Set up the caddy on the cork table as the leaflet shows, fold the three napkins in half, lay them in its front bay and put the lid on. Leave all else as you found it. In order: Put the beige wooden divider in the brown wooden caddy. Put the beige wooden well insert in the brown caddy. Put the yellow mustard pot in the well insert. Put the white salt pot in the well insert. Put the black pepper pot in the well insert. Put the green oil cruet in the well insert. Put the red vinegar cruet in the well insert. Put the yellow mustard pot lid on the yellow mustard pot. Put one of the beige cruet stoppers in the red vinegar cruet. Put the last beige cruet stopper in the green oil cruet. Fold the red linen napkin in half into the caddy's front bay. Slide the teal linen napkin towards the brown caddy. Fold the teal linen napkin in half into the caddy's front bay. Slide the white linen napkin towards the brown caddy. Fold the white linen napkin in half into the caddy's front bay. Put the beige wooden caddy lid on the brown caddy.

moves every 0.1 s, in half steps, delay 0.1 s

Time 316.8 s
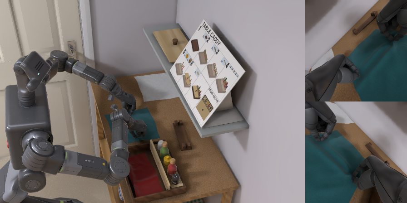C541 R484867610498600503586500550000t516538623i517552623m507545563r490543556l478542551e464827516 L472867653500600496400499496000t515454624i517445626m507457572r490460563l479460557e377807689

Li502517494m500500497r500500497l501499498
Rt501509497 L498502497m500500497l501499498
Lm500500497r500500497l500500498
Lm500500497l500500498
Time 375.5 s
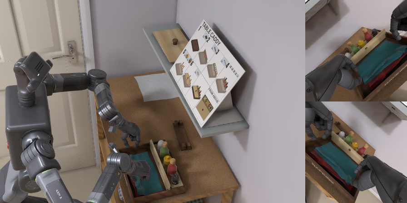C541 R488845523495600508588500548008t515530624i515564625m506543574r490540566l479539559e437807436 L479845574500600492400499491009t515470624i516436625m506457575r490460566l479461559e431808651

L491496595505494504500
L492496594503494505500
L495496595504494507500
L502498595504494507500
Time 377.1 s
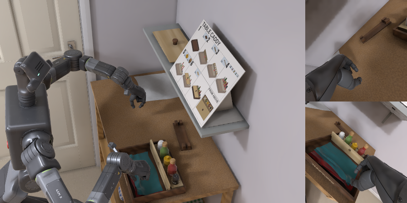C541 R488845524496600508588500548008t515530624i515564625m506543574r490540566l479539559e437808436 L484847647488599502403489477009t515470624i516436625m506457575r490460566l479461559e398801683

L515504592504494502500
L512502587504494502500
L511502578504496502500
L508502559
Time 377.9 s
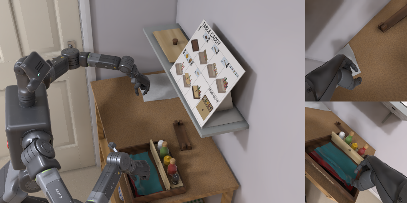C541 R488845524496600508588500548008t515530624i515564625m506543574r490540566l479539559e437808436 L488849675485599505405487472009t515470624i516436625m506457575r490460566l479461559e395800685

hold
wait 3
L498498497
hold
hold
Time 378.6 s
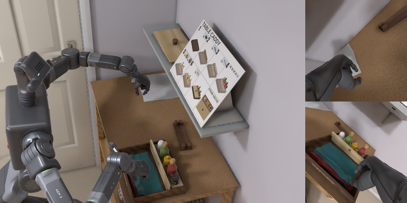C541 R488845524496600508588500548008t515530624i515564625m506543574r490540566l479539559e437808436 L488849674485599505405487472009t515470624i516436625m506457575r490460566l479461559e395800685

hold
L503504508
L509512518
L517522527
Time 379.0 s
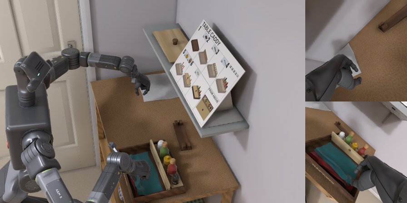C541 R488845524496600508588500548008t515530624i515564625m506543574r490540566l479539559e437808436 L489850676485599505405487472009t515470624i516436625m506457575r490460566l479461559e396800684

L521528534
L523530537500500500500
L523532537
L522532536
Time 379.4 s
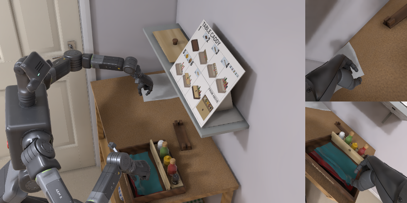C541 R488845524496600508588500548008t515530624i515564625m506543574r490540566l479539559e437808436 L493856683484599504405486472009t515470624i516436625m506457575r490460566l479461559e399802682

L521534534
L516534530
L514532522
L509526515
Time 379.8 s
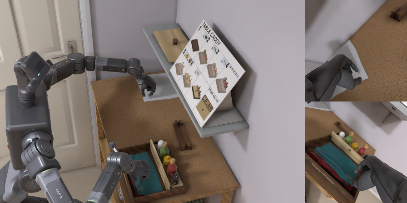C541 R488845524496600508588500548008t515530624i515564625m506543574r490540566l479539559e437808436 L497863689484599504405486472009t515470624i516436625m506457575r490460566l479461559e403805680

L506518510
L501510506
hold
L499498498
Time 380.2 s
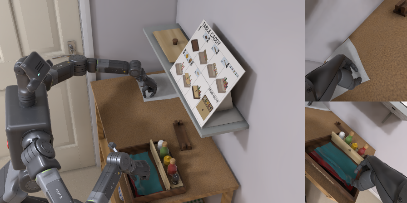C541 R488845524496600508588500548008t515530624i515564625m506543574r490540566l479539559e437808436 L498866690484599504405486472009t515470624i516436625m506457575r490460566l479461559e404806679

hold
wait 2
L497500499
L497502499
L497504499
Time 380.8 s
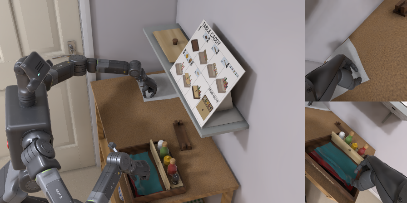C541 R488845524496600508588500548008t515530624i515564625m506543574r490540566l479539559e437808436 L498866690485599505405487472009t515470624i516436625m506457575r490460566l479461559e404806679

L498504501
Li499500500
L497504499
hold
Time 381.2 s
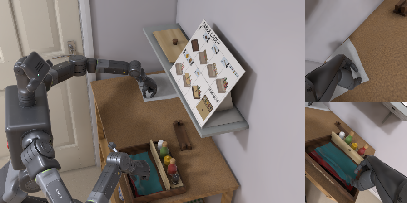C541 R488845524496600508588500548008t515530624i515564625m506543574r490540566l479539559e437808436 L499866690485599505405487472008t515470624i515437625m506457575r490460566l479461559e404806678

L496504498
L493504493
L489504486i499498501
L485504476
L483506466
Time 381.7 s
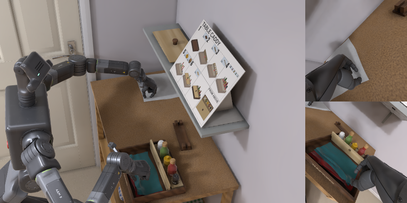C541 R488845524496600508588500548008t515530624i515564625m506543574r490540566l479539559e438808436 L498866689486599505405488472010t515470624i515434626m506457575r490460566l479461559e403806679

L480506461
L477506455i500503499
L474506450i500504499
L472506447
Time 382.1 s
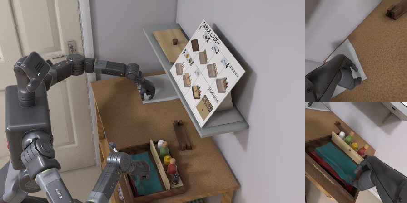C541 R488845524496600508588500548008t515530624i515564625m506543574r490540566l479539559e437808436 L495866683486599505405488472010t515470624i515434626m506457575r490460566l479461559e401806681

L470504444i500504499
L469504442
L470504444
L471504442i500503499
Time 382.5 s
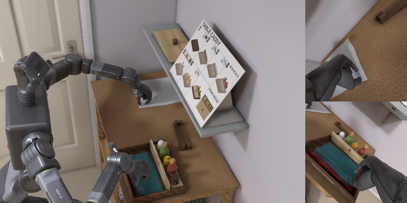C541 R488845524495600508588500548008t515530624i515564625m506543574r490540566l479539559e437808436 L490866672486599505405488472009t515470624i515436625m506457575r490460566l479461559e397807682

L471504442
L471504442
L470504444i500501500
L471504445
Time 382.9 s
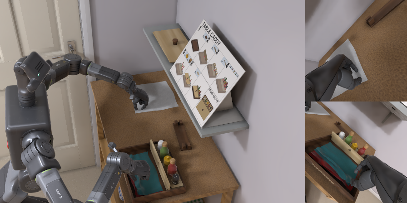C541 R488845524496600508588500548008t515530624i515564625m506543574r490540566l479539559e437808436 L485866661486599505405488472008t515470624i515438625m506457575r490460566l479461559e396808683

L471504445
L473506449i500501500
L476506454
L480506463
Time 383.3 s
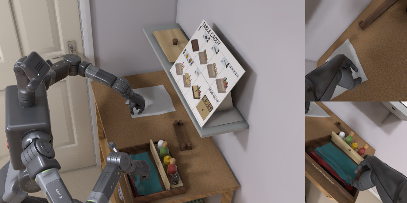C541 R488845524496600508588500548008t515530624i515564625m506543574r490540566l479539559e437808436 L481866652486599505405488472009t515470624i515436625m506457575r490460566l479461559e396808682

L483506468
L486506478
hold
hold
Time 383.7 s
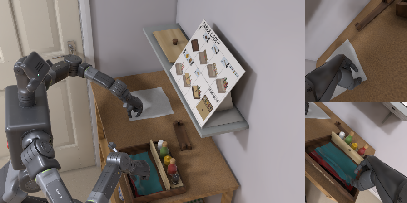C541 R488845524496600508588500548008t515530624i515564625m506543574r490540566l479539559e437808436 L479866647486599505405488472009t515470624i515436625m506457575r490460566l479461559e396809682

hold
L494506494
L494506490
L489504483i500503500
L486504473
L483506466
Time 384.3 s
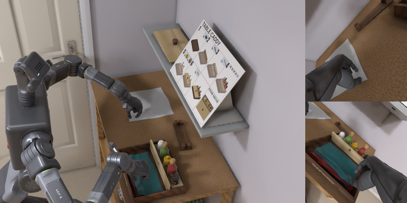C541 R488845524496600508588500548008t515530624i515564625m506543574r490540566l479539559e437808436 L478866645486599505405488472009t515470624i515436626m506457575r490460566l479461559e397809682

L479506459
L476504454
L473504446
L474504443i501503499
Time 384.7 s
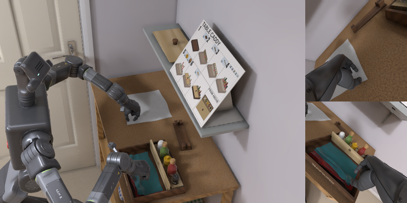C541 R488845524496600508588500548008t515530624i515564625m506543574r490540566l479539559e437808436 L475866638486599505405488472009t515470624i515436626m506457575r490460566l479461559e399811680

L473504441
L472504444
L472502444i500501499
L472502444i500500499
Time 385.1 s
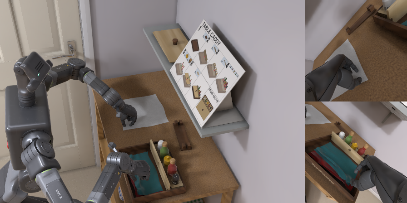C541 R488845524496600508588500548008t515530624i515564625m506543574r490540566l479539559e437808436 L471866627486599505405487472008t515470624i516438625m506457575r490460566l479461559e402813678

L474502443
L475502445i500499500
L475502445
L475502448i500499501
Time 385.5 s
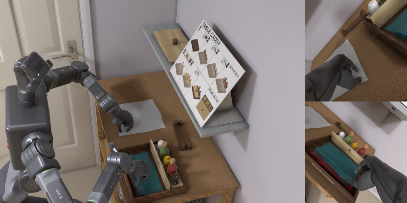C541 R488845524496600508588500548008t515530624i515564625m506543574r490540566l479539559e437808436 L466866617485599505405487472008t515470624i515437624m506456575r490460566l479461559e407815674

L475504448
L476504449i500500501
L477504451
L477504455
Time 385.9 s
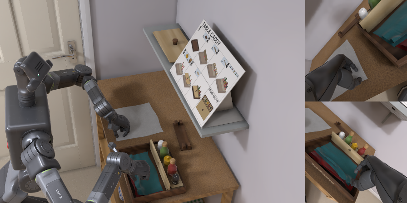C541 R488845524496600508588500548008t515530624i515564625m506543574r490540566l479539559e437808436 L462866607486599505405488471010t515470624i515434626m506456575r490460566l479461559e412818669

L479504462i500503499
L483504468i501504499
L486504478i501504499
L492502486i501504499
